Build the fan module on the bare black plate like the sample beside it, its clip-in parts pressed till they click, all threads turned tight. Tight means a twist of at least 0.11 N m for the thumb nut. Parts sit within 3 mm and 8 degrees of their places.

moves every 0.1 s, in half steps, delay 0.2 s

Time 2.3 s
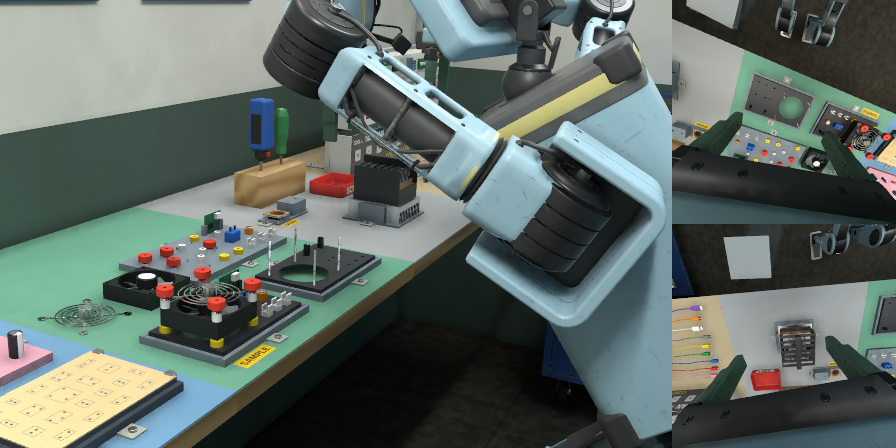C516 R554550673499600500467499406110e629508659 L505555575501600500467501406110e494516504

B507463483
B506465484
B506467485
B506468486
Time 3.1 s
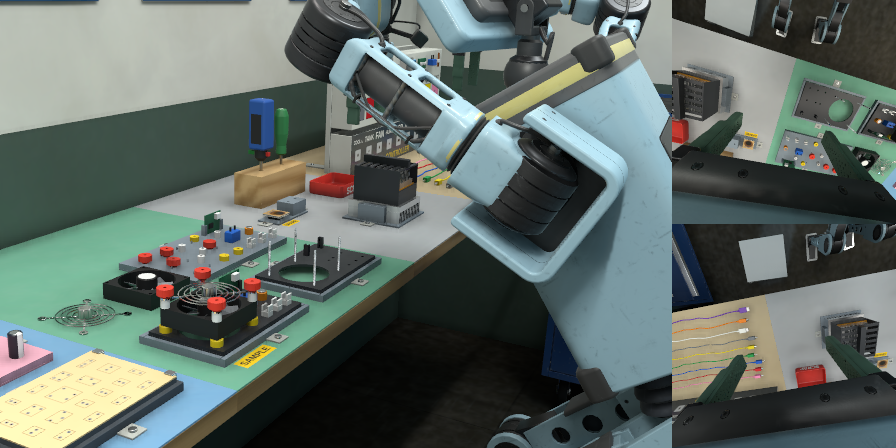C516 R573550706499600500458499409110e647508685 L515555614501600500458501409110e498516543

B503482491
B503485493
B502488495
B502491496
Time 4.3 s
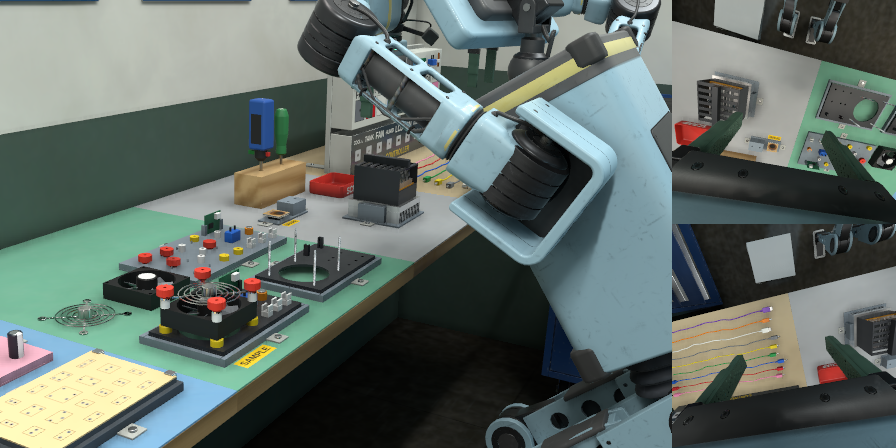C516 R582550720499600500455499411110e654508694 L521555629501600500455501411110e500516557

E545500
E580500
E611501
E632501
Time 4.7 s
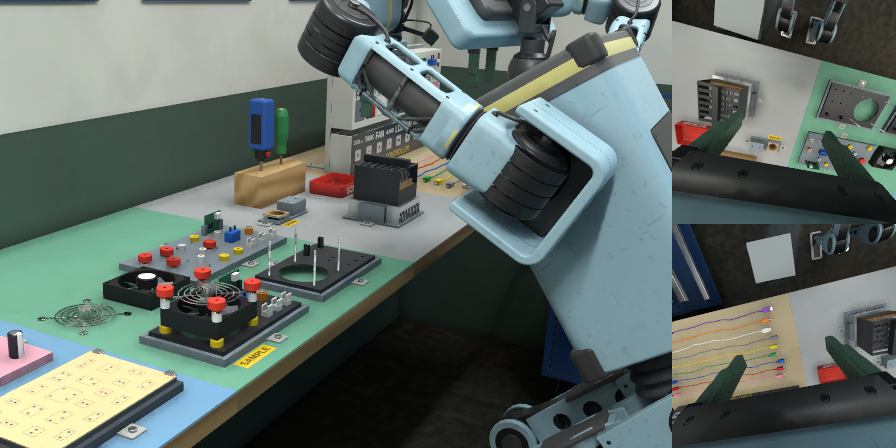C516 R582550720499600500455499411110e654508694 L521555629501600500455501411110e500516557

E637501
E627500
E603500
E568500
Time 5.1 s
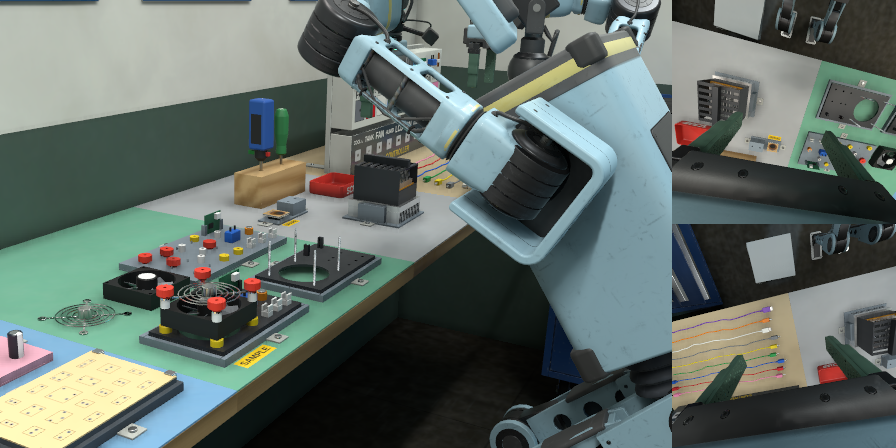C516 R582550720499600500455499411110e654508694 L521555629501600500455501411110e500516557

hold
hold
hold
hold
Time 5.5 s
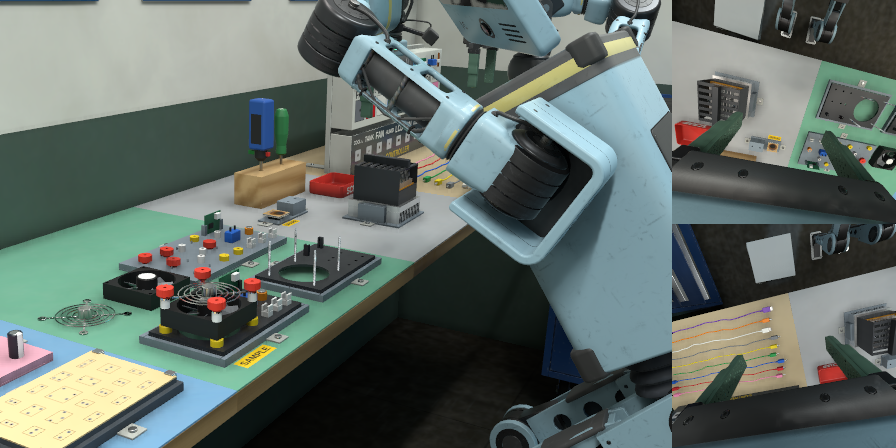C516 R582550720499600500455499411110e654508694 L521555629501600500455501411110e500516557

hold
hold
L483502494500494500460
L462508488500484500460
L435522479500464500460
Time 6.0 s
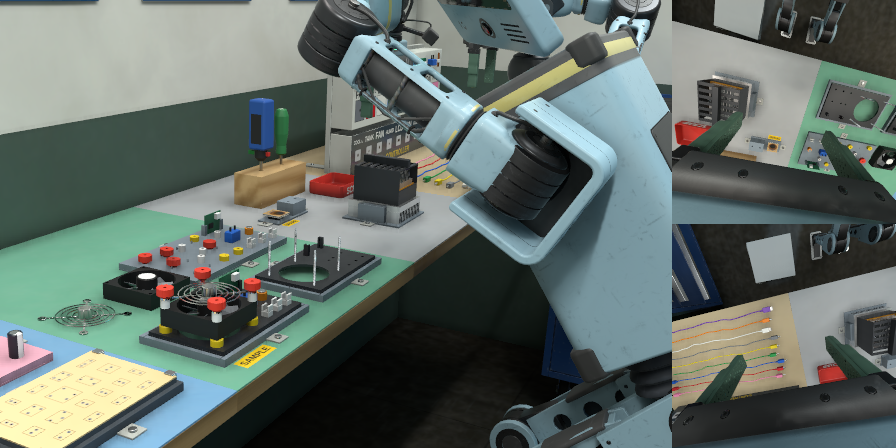C516 R582550720499600500455499411110e654508694 L520555629501600500456501410109e500517557

L416538474500446500460
L405556469500430500460
L405570469500420500460e470526455
L408580470500412502470e475526461
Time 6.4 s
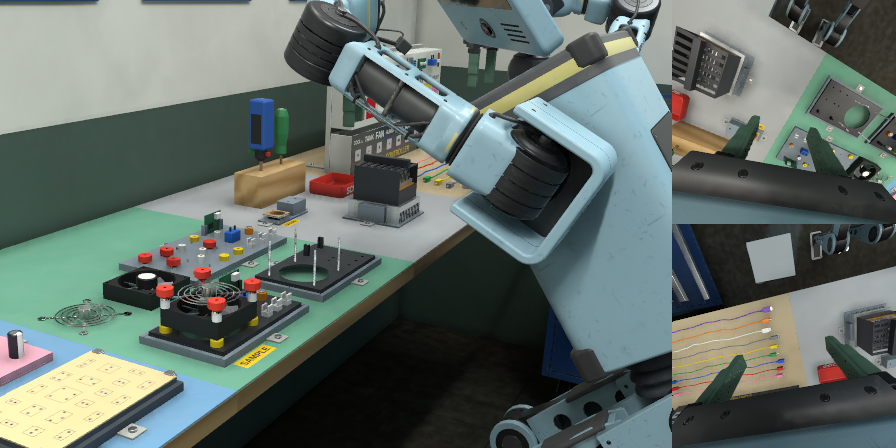C516 R582550720499600500455499411110e654508694 L503563624501600500492501400051e494521549

L414586472500410502500e477528467
L420592475500412500500
L427594477502414500500
L437596480500424502500
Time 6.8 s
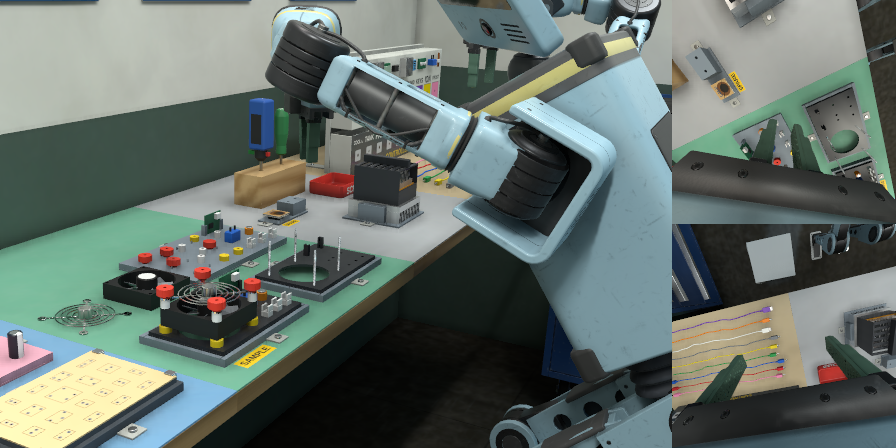C516 R582550720499600500455499411110e654508694 L485582618501600500554500416021e489527542

L451592483500436502500
L469570490500456502500
L486546497500476500500e496516499
L496528501502490500500e499504504
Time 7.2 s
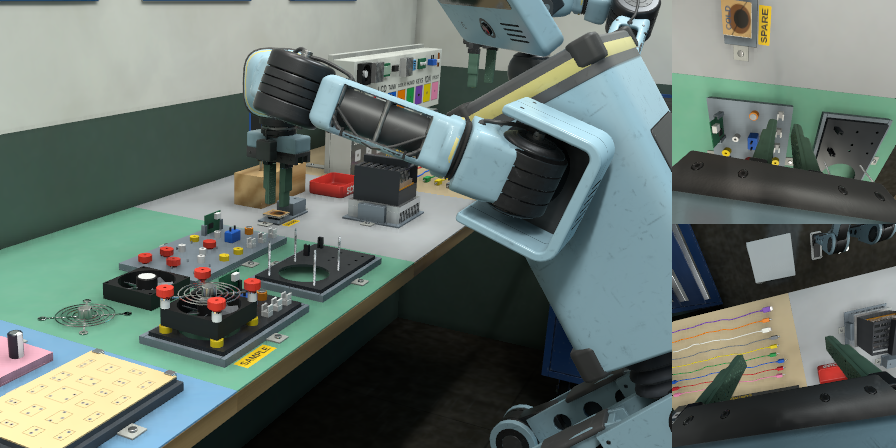C516 R582550720499600500455499411110e654508694 L474601614501600500587499450021e485536540

L500520500e498506500
L500510500
hold
L500500500
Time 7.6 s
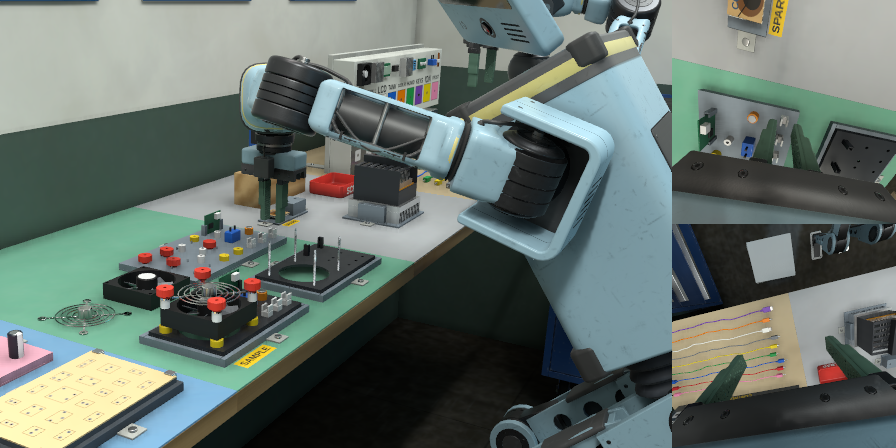C516 R582550720499600500455499411110e654508694 L473605614500600500589500455021e485537540

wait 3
L500508500
L500516500498500500500
L502526500
L500528500
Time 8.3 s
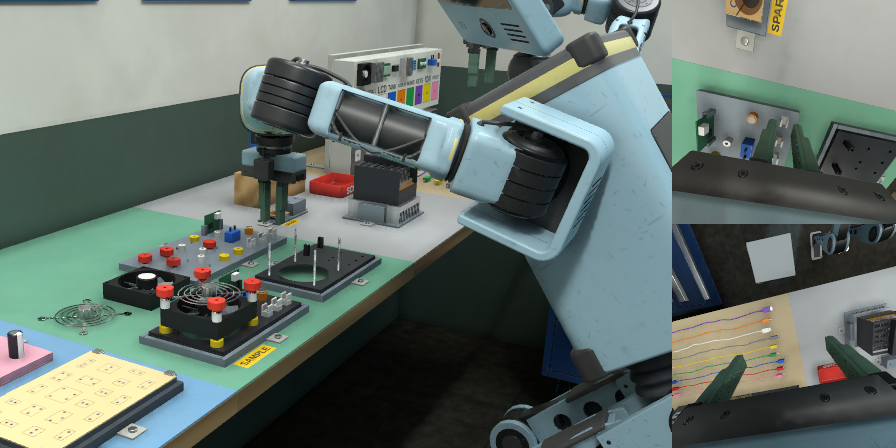C516 R582550720499600500455499411110e654508694 L473607614500600500589500454021e485538540

L500520500
L500508500500500500479
L500502500
hold
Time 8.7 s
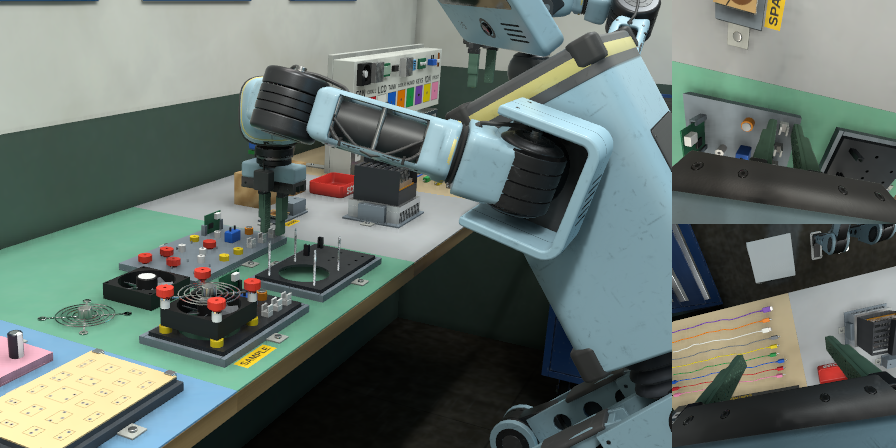C516 R582550720499600500455499411110e654508694 L474611615501600500589499454021e484540541

hold
L500498498
L500486498
L505470497
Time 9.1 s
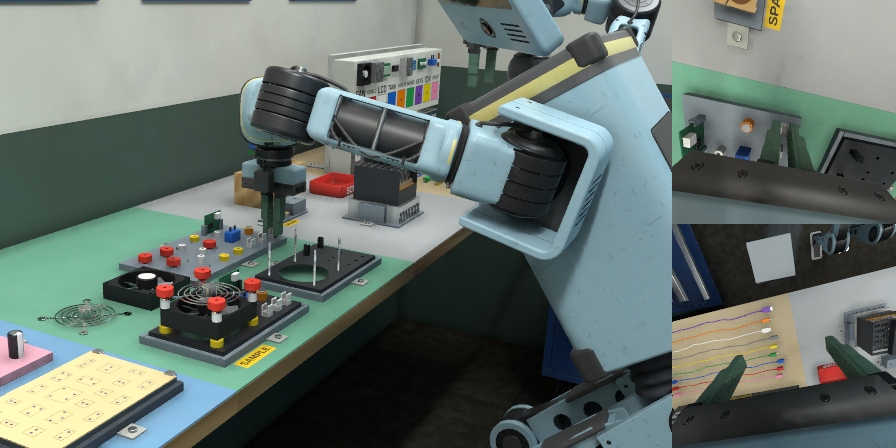C516 R582550720499600500455499411110e654508694 L474611614501600499589499454011e484540541

L524456486
L547450471
L574458453e505458450
L596472440e507460442
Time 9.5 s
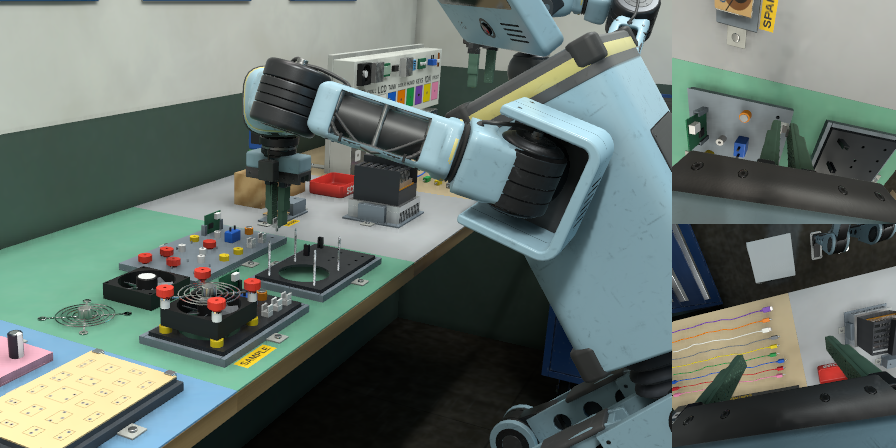C516 R582550720499600500455499411110e654508694 L479603611500600500589500454011e485535536

L606486434e506470444
L608498435e506478452
L600510439
L590522445
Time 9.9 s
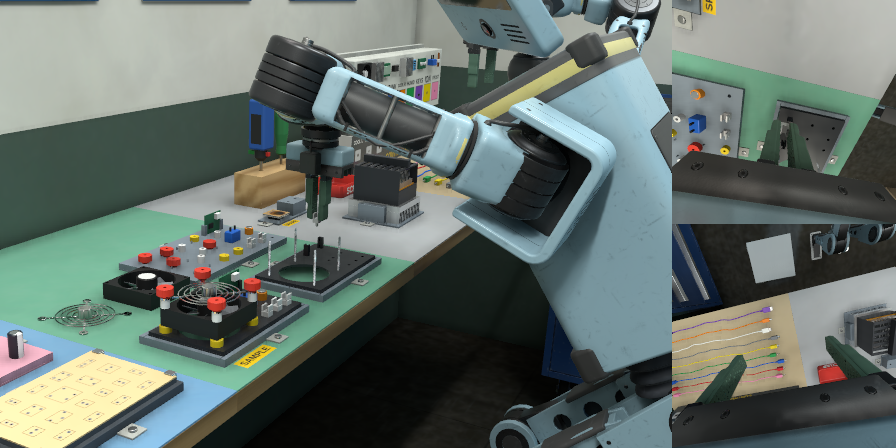C516 R582550720499600500455499411110e654508694 L500599598500600500589500454011e486528524

L563526462
L535528478
L515524491
L505518497
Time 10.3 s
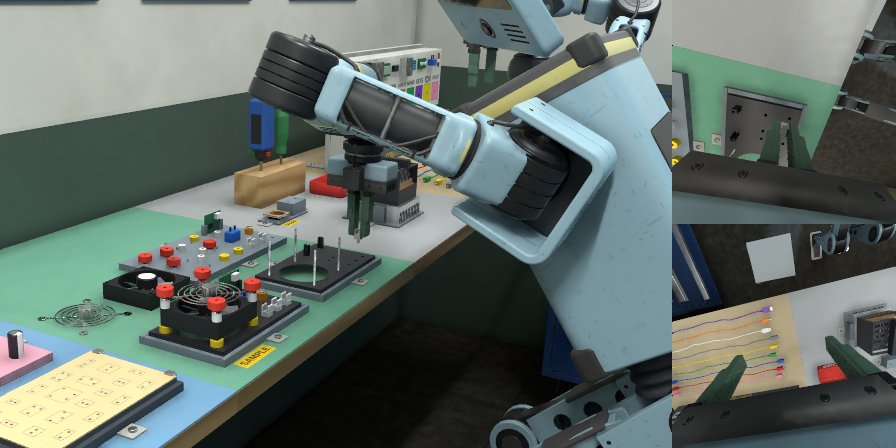C516 R582550720499600500455499411110e654508694 L514604589500600499589499454011e486529521

L502510500
hold
L500502500
hold
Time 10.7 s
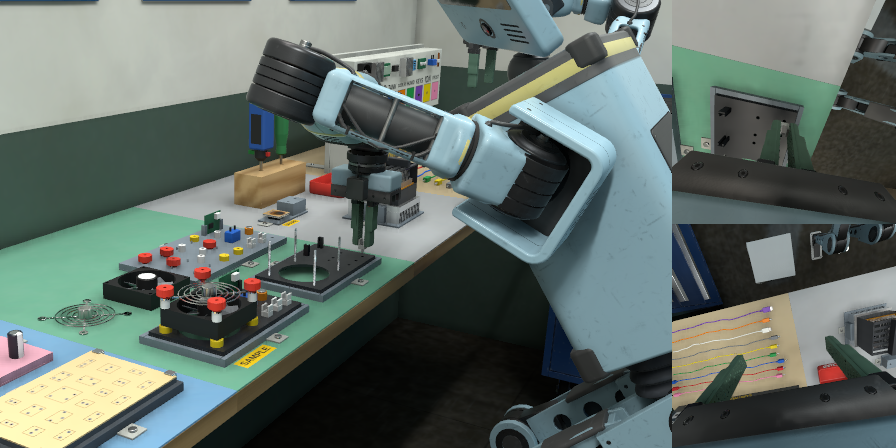C516 R582550720499600500455499411110e654508694 L515607589501600499589499454011e485530522

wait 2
L500504500
L500510500
L500514500e499502504
L500516500e498502501
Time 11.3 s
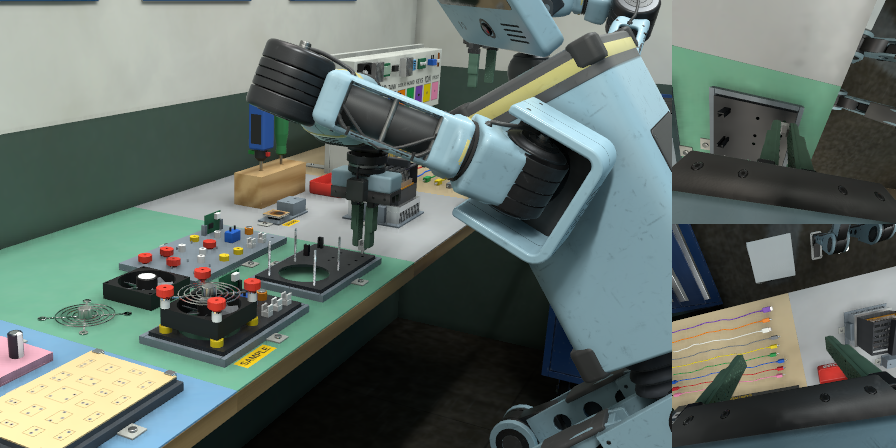C516 R582550720499600500455499411110e654508694 L515608589501600499589499454011e485531522

L500518500e497506503
L500520500e497510505
L500524500e495510503
L500532500500500498500
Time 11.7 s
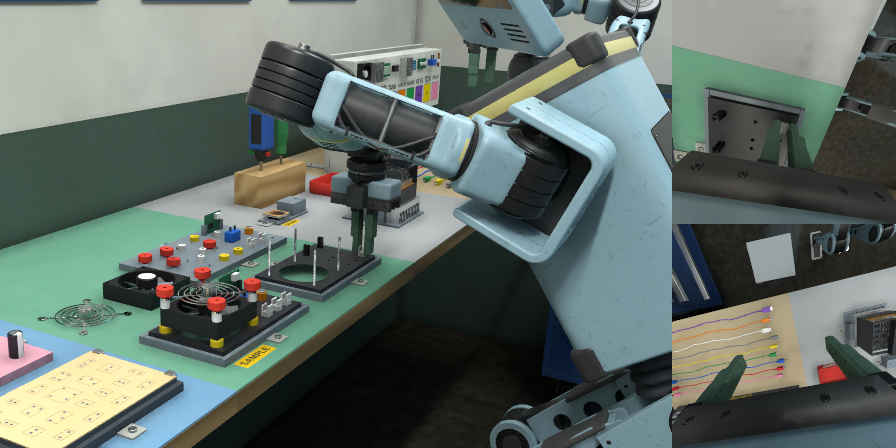C516 R583550719499600500455499411110e654508694 L515610589500600500589499454011e485531522

L500534500
hold
L500522498
L500510498
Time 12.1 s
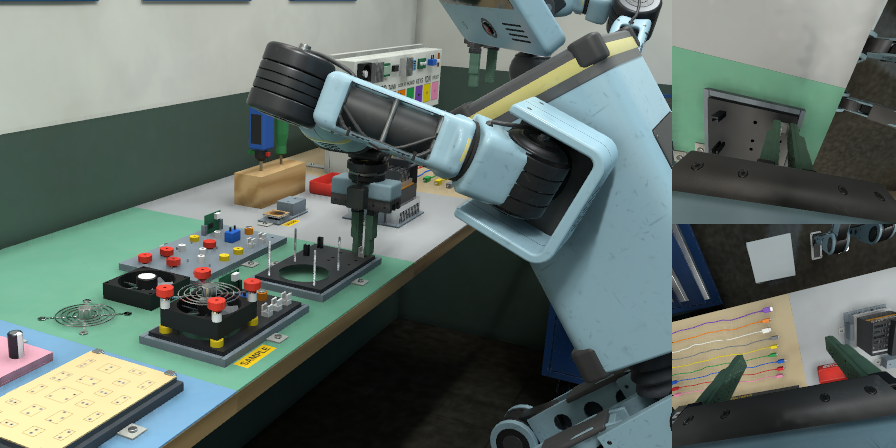C516 R583550719499600500455499411110e654508694 L515610589500600500589500454011e485531522

L500502498
L500494500
L500492500
hold
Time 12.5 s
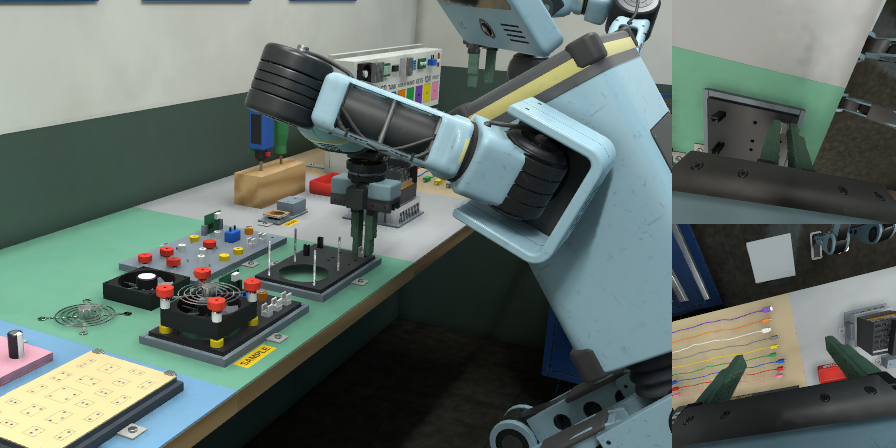C516 R582550720499600500455499411110e654508694 L515610589501600500589499454011e485531522

hold
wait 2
L500502500
L500506500
hold
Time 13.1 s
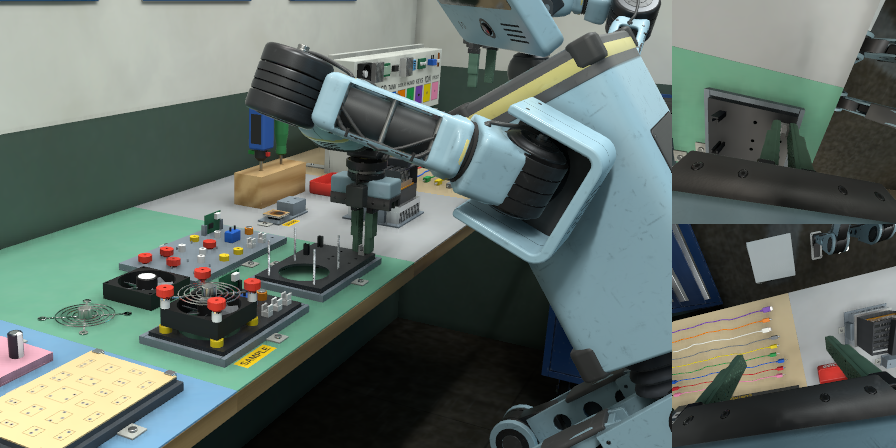C516 R582550720499600500455499411110e654508694 L515609589501600500589499454011e485531522

L500502500500500500510
hold
hold
hold
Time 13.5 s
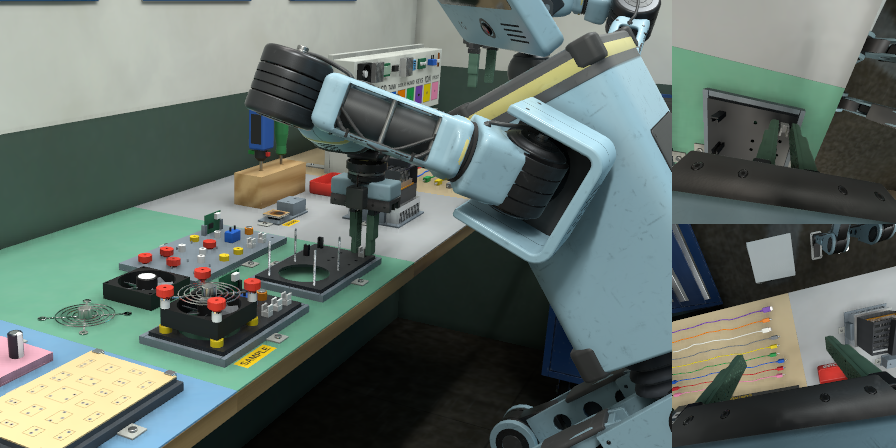C516 R582550720499600500455499411110e654508694 L515610589501600500589499454021e485532522

L500498500
L498484500
L493468502
L468462512e506482491
L438466523e505486495
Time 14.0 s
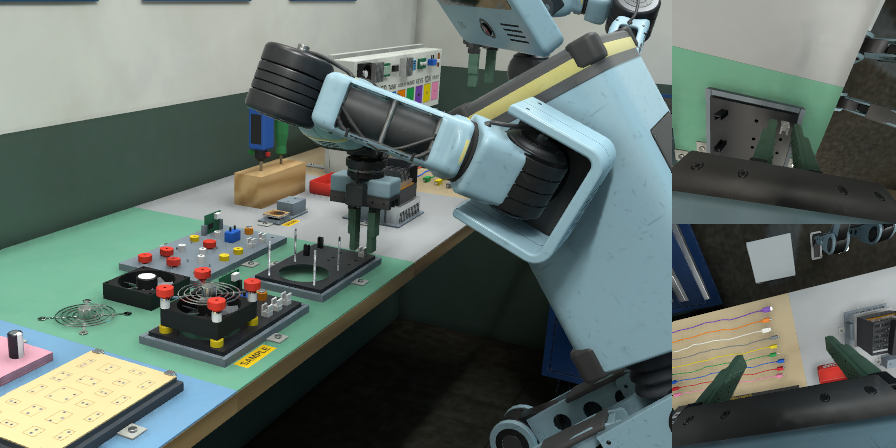C516 R582550720499600500455499411110e654508694 L514607589501600500589499454021e485530521

L411474533
L395484539
L390492542
L390498544
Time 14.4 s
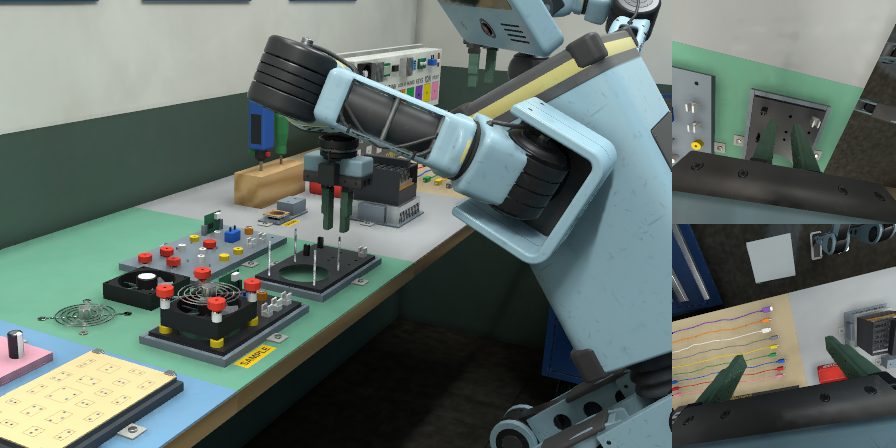C516 R582550720499600500455499411110e654508694 L497601596502600500589498454021e485530521

L396504542e496516540
L408510536
L433514526
L461518515
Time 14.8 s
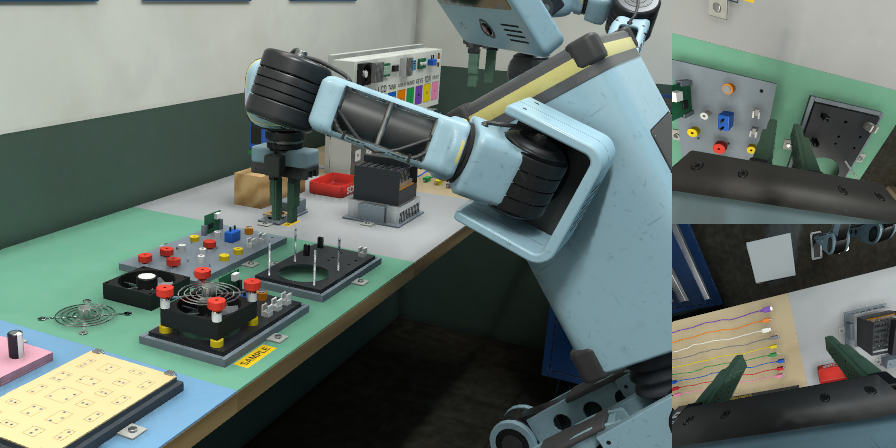C516 R582550720499600500455500411110e654508694 L475601604502600500589498454021e484534529

L482516508
L493514504
L498510501
hold
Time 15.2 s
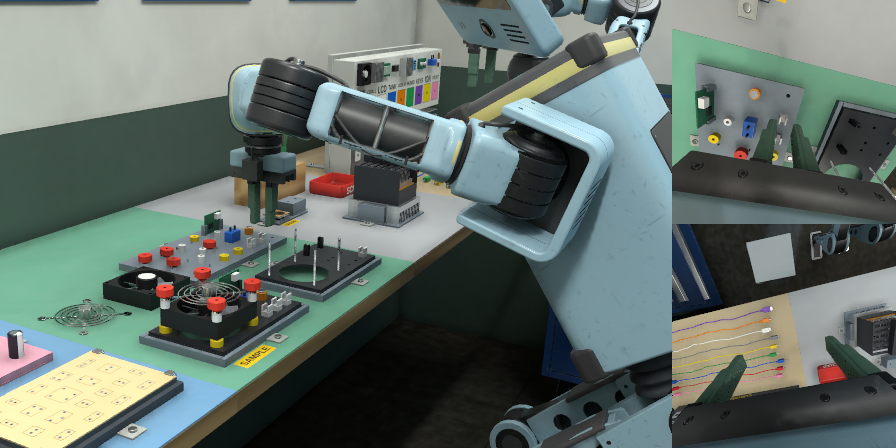C516 R582550720499600500455499411110e654508694 L469605606502600500589499454021e484537532

L500502500
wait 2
L500508500
L500518500500500502500
L500526498
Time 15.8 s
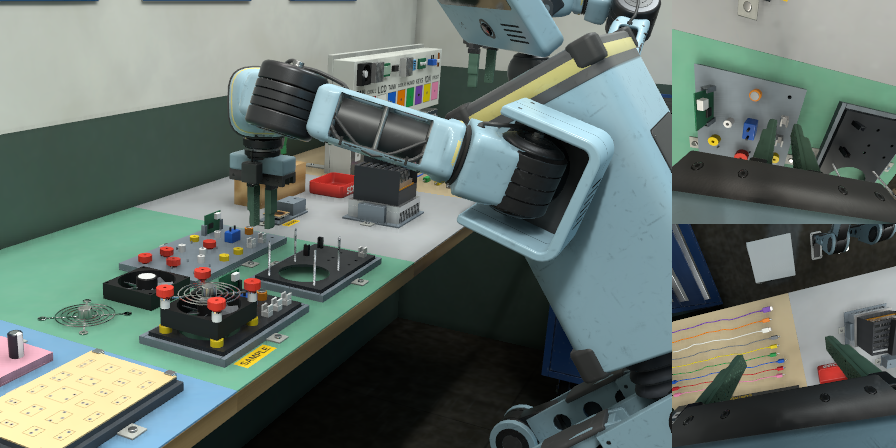C516 R582550720499600500455499411110e654508694 L469605606501600500589499454021e484538532

L500530500
L500520500
L500508500500500500479
hold
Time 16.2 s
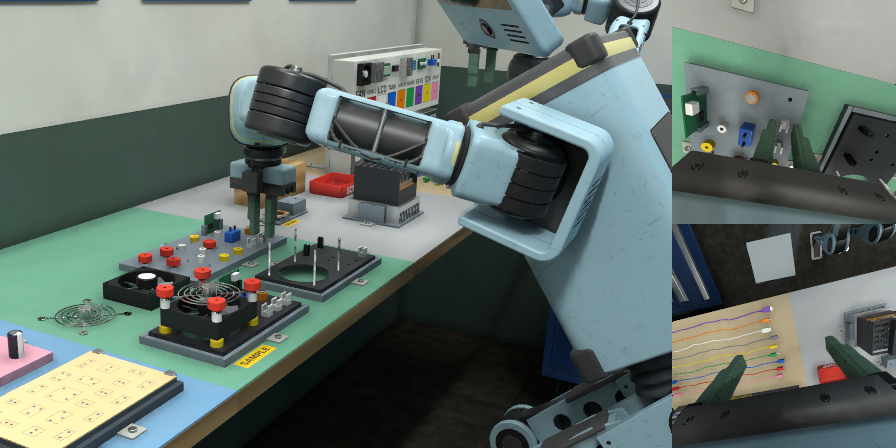C516 R582550720499600500455499411110e654508694 L469611606501600500589499454021e483540533

hold
hold
L500498500
L502486500
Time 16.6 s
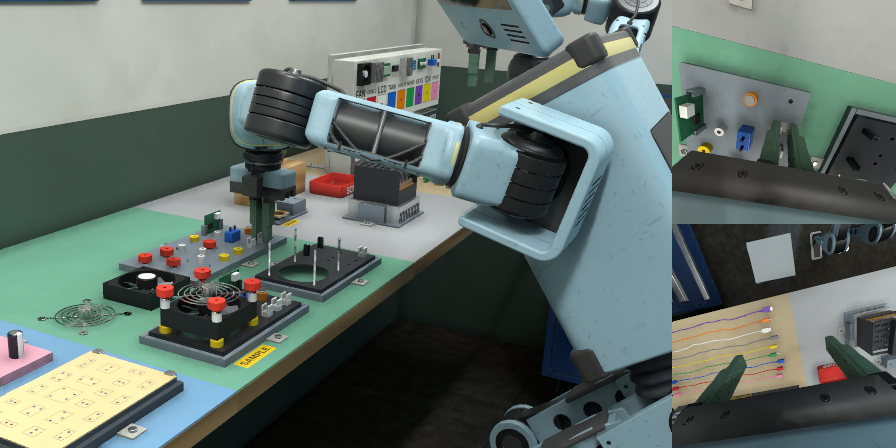C516 R582550720499600500455499411110e654508694 L469611606500600500589499455011e483540533

L507474498
L527466484
L553466470e505470466
L579474456e506468452
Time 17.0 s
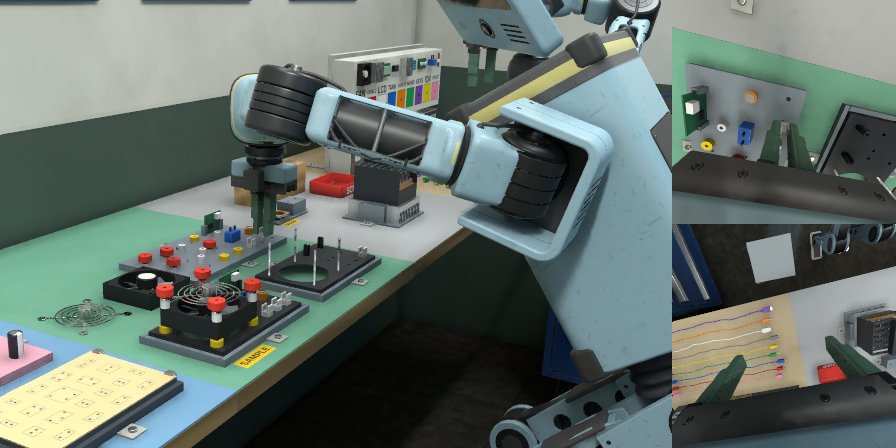C516 R582550720499600500455499411110e654508694 L472607605500600500589500454011e483538531

L596482448e508470446
L604490442e509476449
L604496440e510478453
L599504445
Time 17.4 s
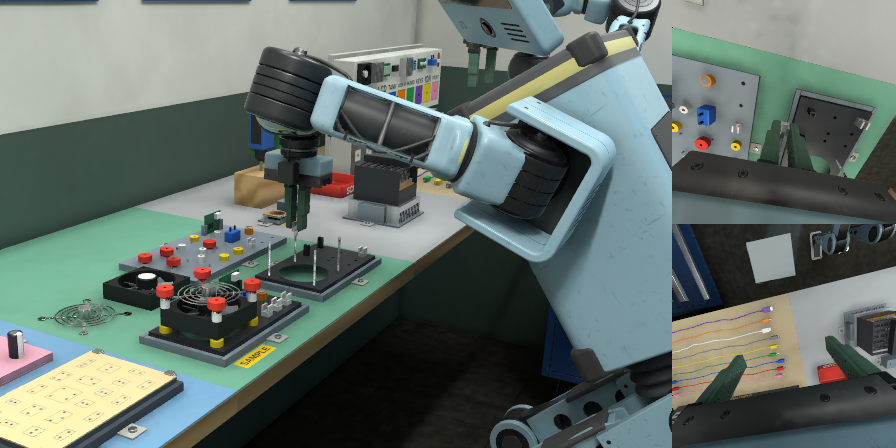C516 R582550720499600500455499411110e654508694 L491602594500600500589500454011e485531520

L589508450
L565514465
L538516481
L519516490
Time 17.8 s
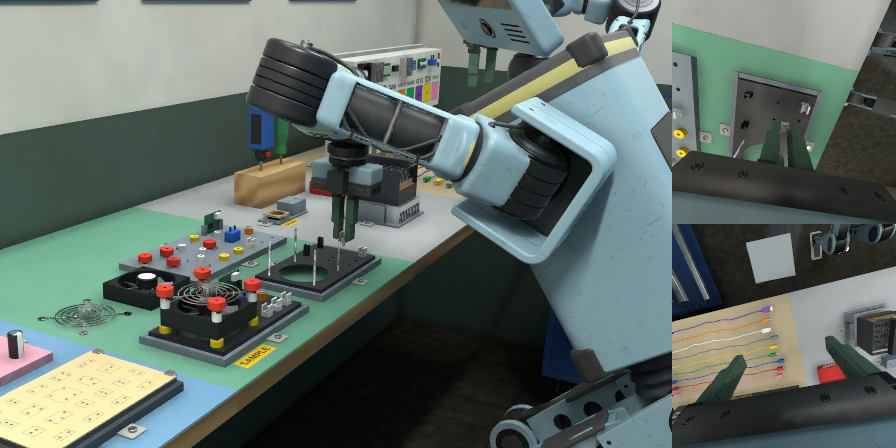C516 R582550720499600500455499411110e654508694 L509604584500600500589500454011e486530514

L507514496
L502510499
hold
hold
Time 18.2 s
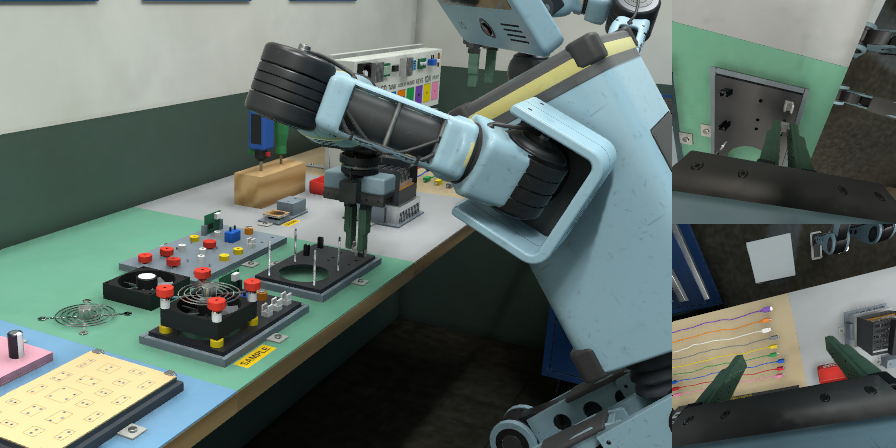C516 R582550720499600500455499411110e654508694 L512607583501600500589499455011e486531514

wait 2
L500504500
L500508500
L500514500
L500516500
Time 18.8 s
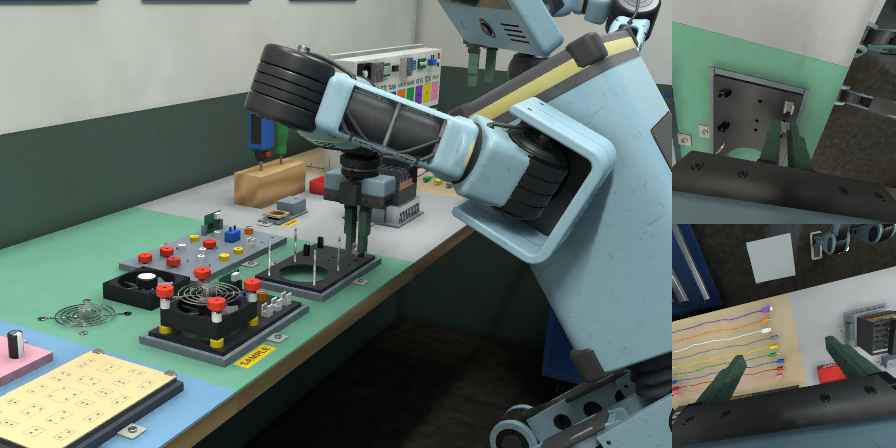C516 R582550720499600500455499411110e654508694 L512608583500600500589499454011e485531514

L500518500e497506503
L500520500e499502506
L500522500
L500528500
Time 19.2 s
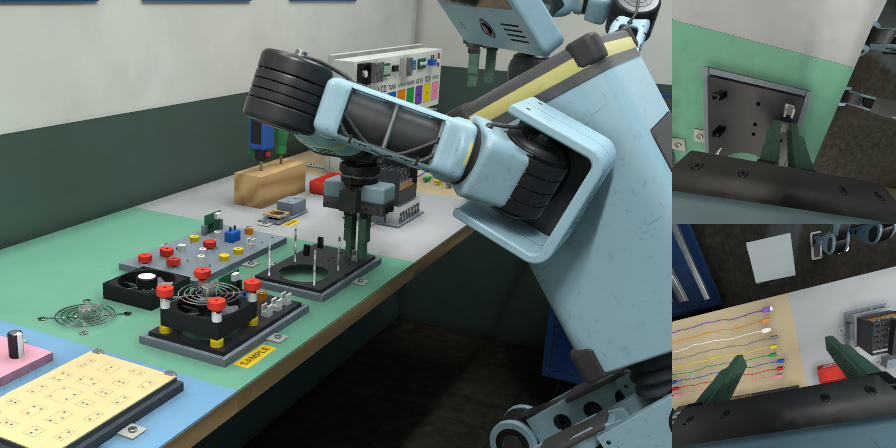C516 R582550720499600500455499411110e654508694 L512610583500600500589500454011e485532515

L500532500
hold
L500522500
L500510500
L500502500
L500494500500498498500
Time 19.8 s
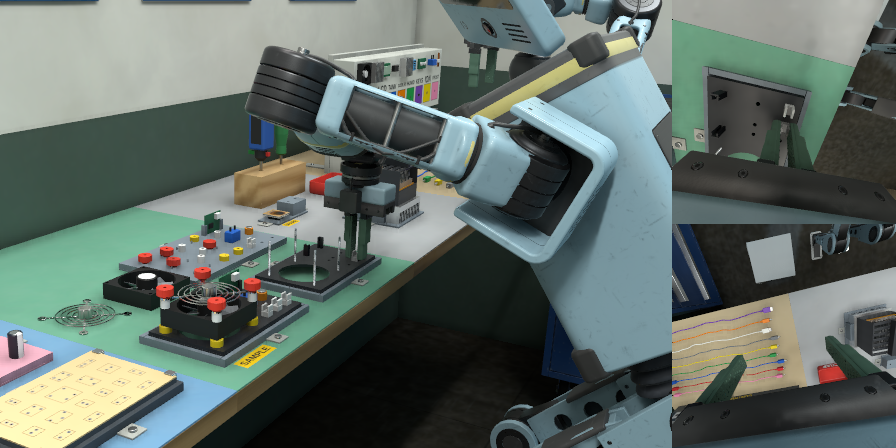C516 R583550719499600500455499411110e654508694 L512610583500600500589500454011e485532515

L500492500
L500494500500500500500
hold
hold
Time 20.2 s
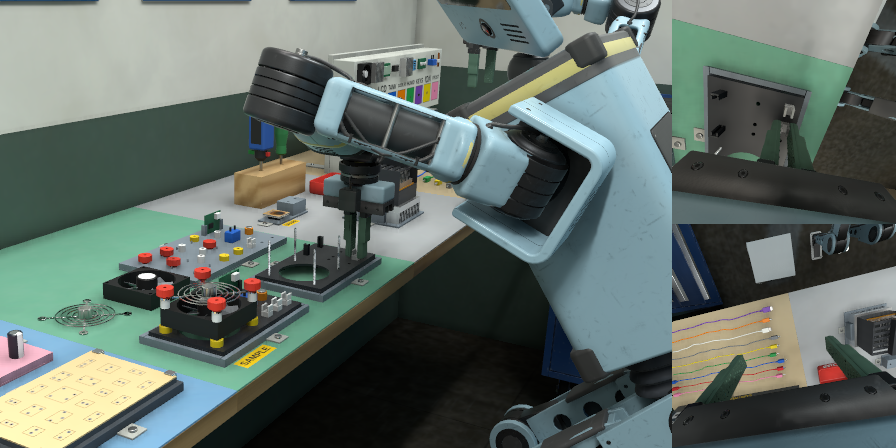C516 R582550720499600500455499411110e654508694 L512609583501600500589499455011e485532514

hold
L500502500
L500506500
hold
L500502500500500500510
hold
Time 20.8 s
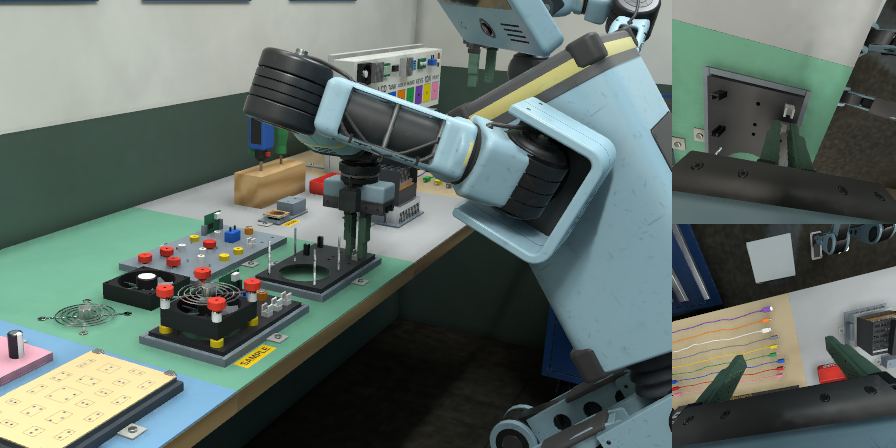C516 R582550720499600500455499411110e654508694 L512610583501600500589499455011e485532515

hold
hold
L500498500
L500484500
L493468502
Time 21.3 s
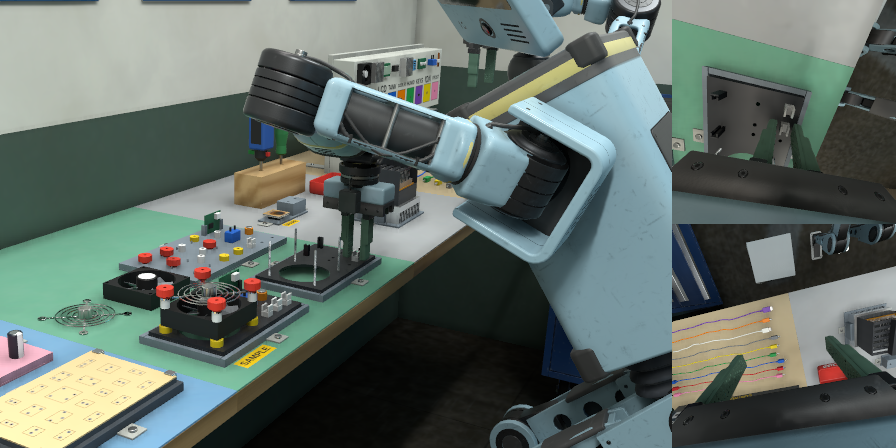C516 R582550720499600500455499411110e654508694 L512610583501600500589499455021e485532515

L466462512e506484491
L435466521e505488495
L408474530e500500502
L394484535e495510513
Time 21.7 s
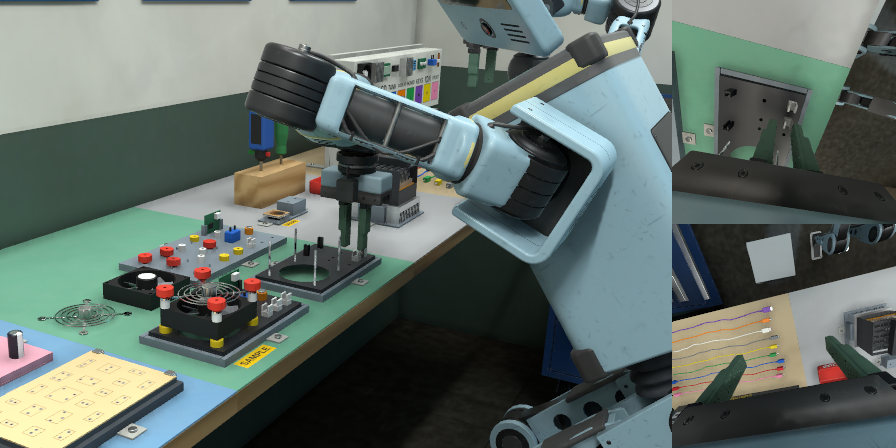C516 R582550720499600500455499411110e654508694 L507604584501600500589499455021e486530513

L387492537e492516525
L389498538e492516533
L396506537e492518541
L405510532e493516542
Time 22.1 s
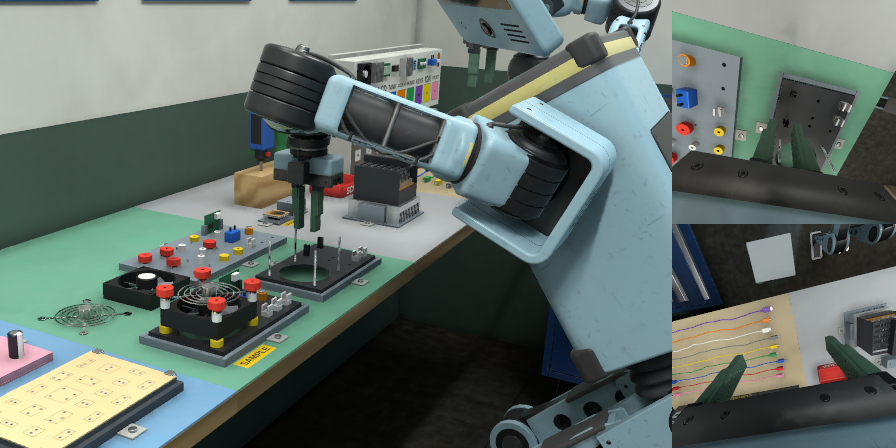C516 R582550720499600500455500411110e654508694 L484601592502600500589499455021e485533518

L431514522e494518532
L459516514
L482518508
L493516504
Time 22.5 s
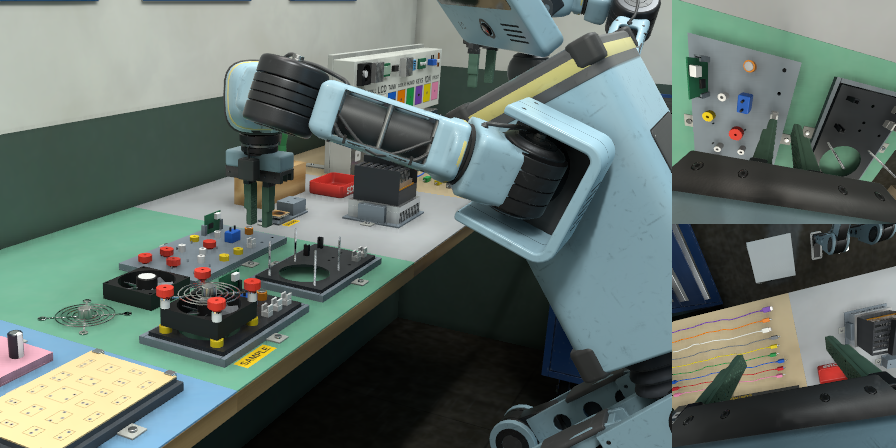C516 R582550720499600500455499411110e654508694 L467603598502600500589498455021e483536525

L498510501
L500504500
hold
hold
